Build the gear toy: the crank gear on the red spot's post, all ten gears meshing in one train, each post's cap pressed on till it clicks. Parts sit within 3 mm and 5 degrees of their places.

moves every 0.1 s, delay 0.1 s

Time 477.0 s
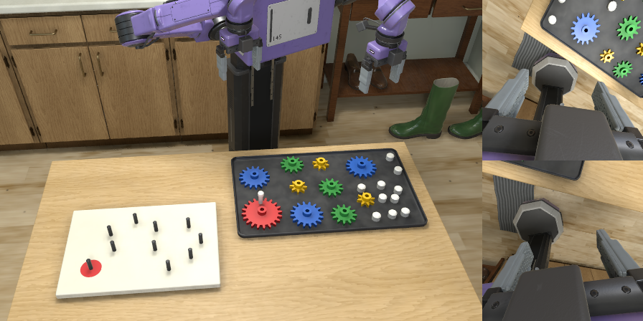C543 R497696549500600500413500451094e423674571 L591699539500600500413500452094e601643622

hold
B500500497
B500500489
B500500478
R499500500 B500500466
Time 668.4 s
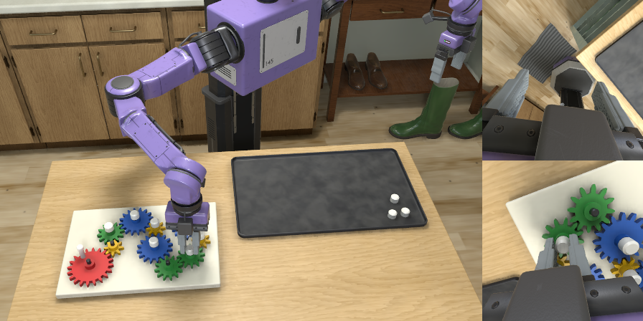C543 R469747436499599485400500505021e425692514 L640699553500600500425500433094e611637631

R501498500
hold
R501497501
hold
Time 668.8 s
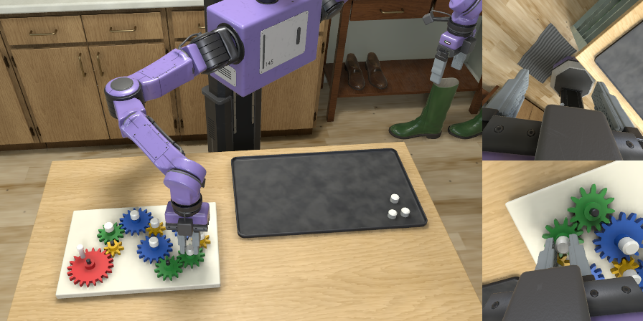C543 R469747436499599486400500505021e424693514 L640699552500600500425500433094e611637631

hold
R501497501
hold
R500499501
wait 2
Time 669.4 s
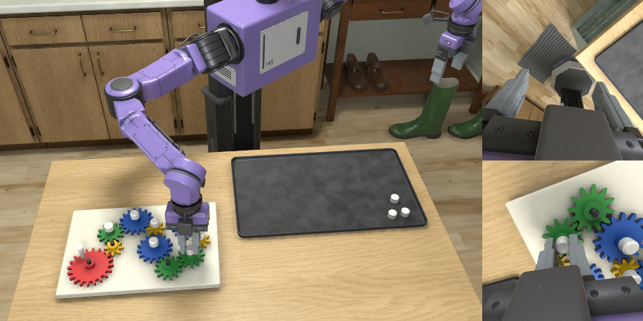C543 R469747436499599486400500505021e424693514 L641699552500600500425500433094e611637631

hold
hold
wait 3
R500499501500500500512
hold
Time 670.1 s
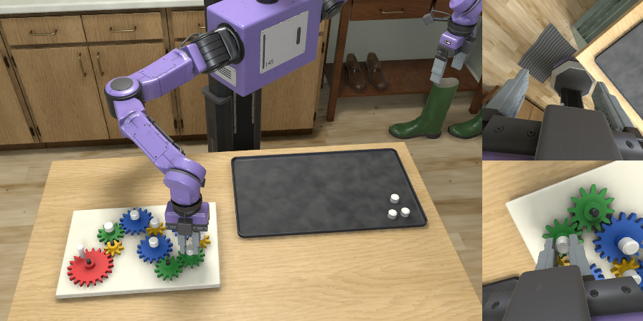C543 R469747436499599486400500505033e424693514 L641699553500600500425500433094e611637631

hold
hold
R500499500
R501491500
R506481501
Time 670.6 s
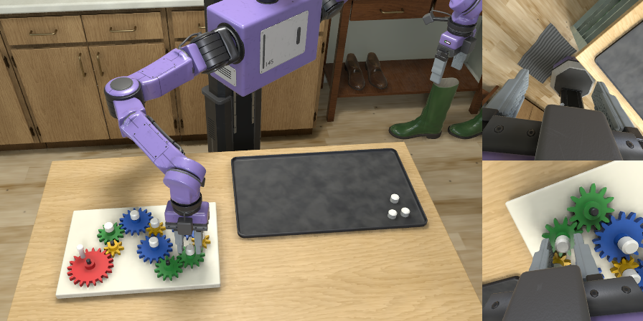C543 R469746436499599486400500505033e424693515 L641699553500600500425500433094e611637631

R519472506
R535469512
R551476519
R561485523
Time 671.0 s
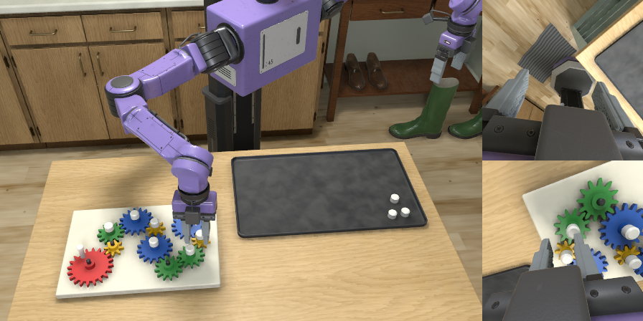C543 R478737439499599486400500505033e426690513 L640699553500600500425500433094e611637631

R567494526
R568498526
R568500527
R568500526
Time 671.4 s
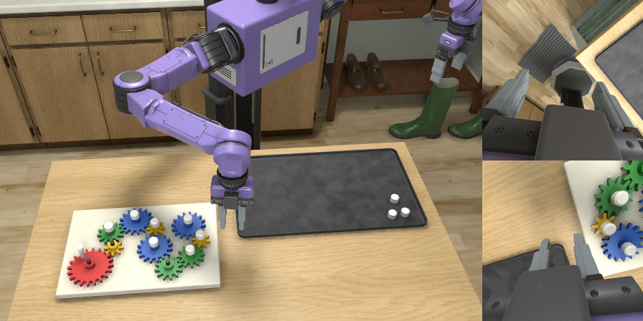C543 R500736447499599486400499505033e434682507 L641699553500600500425500433094e611637631

R569500527
R569500526e543478483
R569500526
R569500526
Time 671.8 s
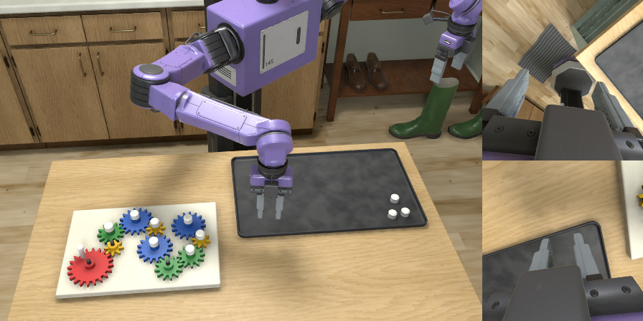C543 R522736456498599486400499505033e448674502 L641699553500600500425500433094e611637631

R569500526
R569500526e556484492
R570499526e558489494
R570500526
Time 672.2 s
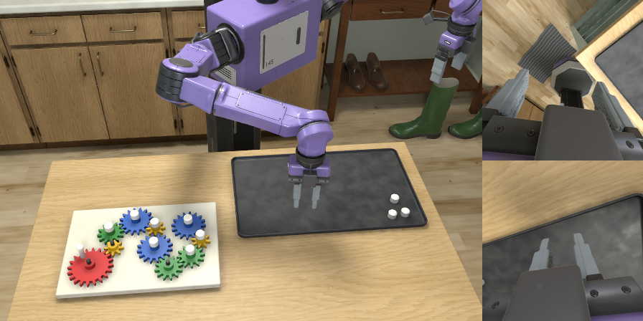C543 R544736465498599486400499505033e466668499 L641699553500600500425500433094e611637631

R570500526
R569500526e562497505
R569499526
R569500526
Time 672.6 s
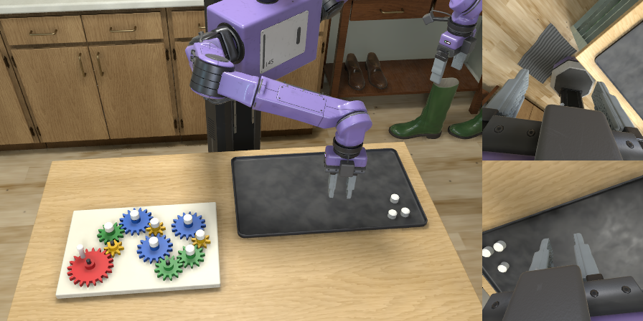C543 R567736474498599486400499505033e487666500 L641699553500600500425500433094e611637631

R569500525
R570501525e565511522
R569506525e564518526
R564514524e561526528
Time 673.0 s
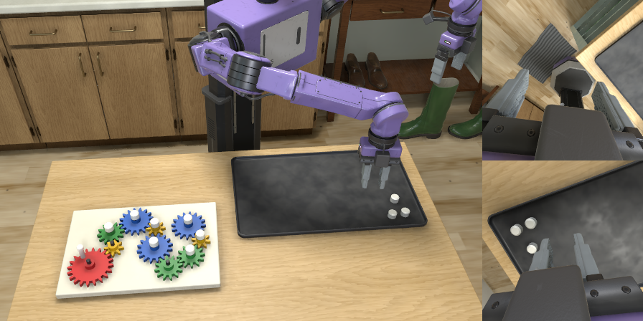C543 R589736483498599486400499505033e509669507 L641699553500600500425500433094e611637631

R552527520
R537536513
R521536507
R509528501
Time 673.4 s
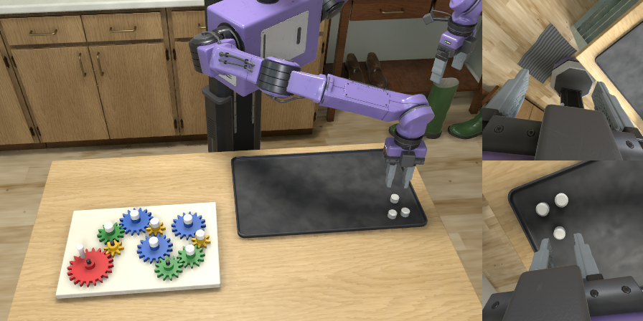C543 R604746489498599487400499505033e524679515 L641699553500600500425500433094e611637631

R502516499
hold
hold
hold
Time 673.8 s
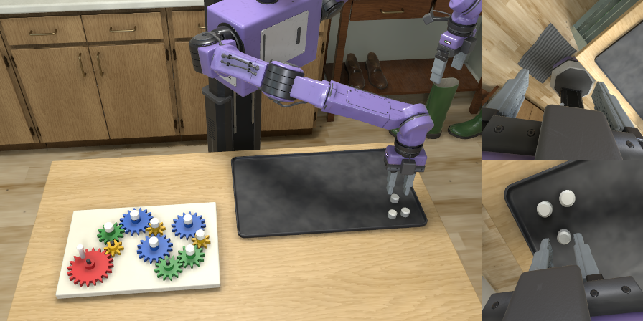C543 R604751489499599486400500505033e524680515 L641699553500600500425500433094e611637631

hold
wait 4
R499503500
R498507499
R498513499
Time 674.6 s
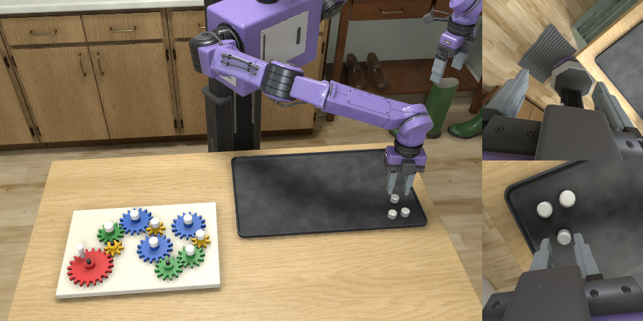C543 R604751488499599486400500505033e524681515 L641699553500600500425500433094e611637631

R498516499
R499516500
R500513501
hold
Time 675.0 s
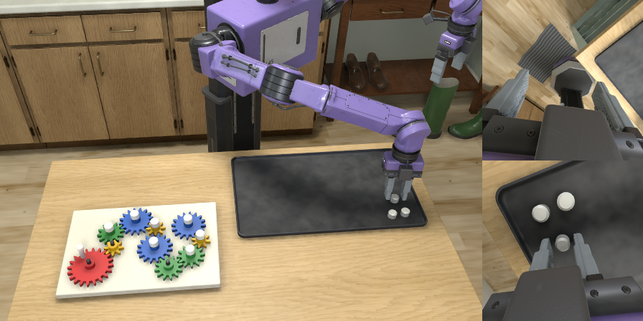C543 R604756488499599486400500505033e524683515 L641699553500600500425500433094e611637631

R500503500
hold
R499500500500500500467
hold
